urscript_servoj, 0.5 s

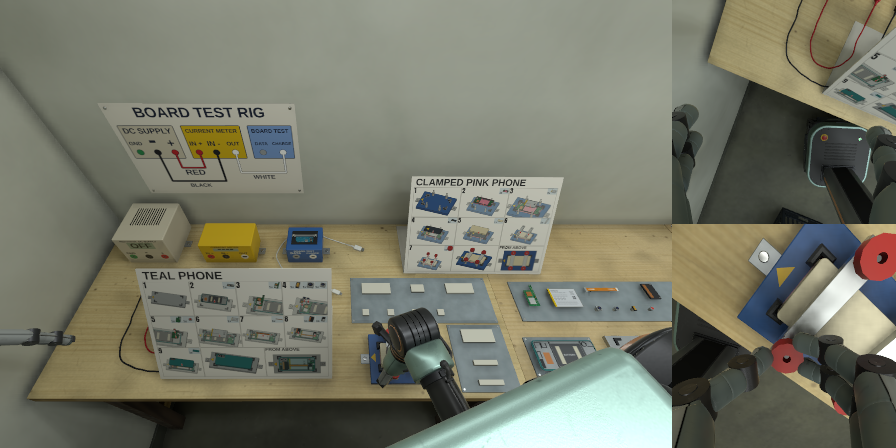R joints -24 -2 114 -2 -90 67, 286 -228 56, 0 0 -100, 38 -92 0, 16, tips 0 -17 145, 12 15 146, -12 18 147. L joints 11 49 113 52 -105 108, 466 409 309, 17 0 -98, 0 -100 0, 126, tips 0 75 145, 12 -74 147, -12 -74 147. Torso joints 879. Base. Head -20 49. Camera 126 -25 833, 61 -22 -76, -34 -94 0
servoj([-0.4159, -0.0387, 1.9924, -0.0318, -1.5723, 1.1635]) # right
rq_move(222) # right
set_thumb([0.000, -0.017, 0.145]) # right
set_index([0.012, 0.015, 0.146]) # right
set_middle([-0.012, 0.018, 0.147]) # right
servoj([0.1848, 0.8604, 1.9738, 0.9047, -1.8363, 1.8838]) # left
rq_move(0) # left
set_thumb([0.000, 0.075, 0.145]) # left
set_index([0.012, -0.074, 0.147]) # left
set_middle([-0.012, -0.074, 0.147]) # left
set_torso([0.879])
set_base([0.000, 0.000, 0.0000])
set_head([-0.3474, 0.8562])

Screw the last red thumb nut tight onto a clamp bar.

servoj([-0.4218, -0.0393, 1.9983, -0.0346, -1.5704, 1.4072]) # right
rq_move(255) # right
set_thumb([0.000, 0.006, 0.134]) # right
set_index([0.012, 0.001, 0.139]) # right
set_middle([-0.012, -0.005, 0.138]) # right
servoj([0.1818, 0.8648, 1.9773, 0.9085, -1.8335, 1.8875]) # left
set_base([0.000, 0.000, 0.0002])
set_head([-0.3452, 0.8573])
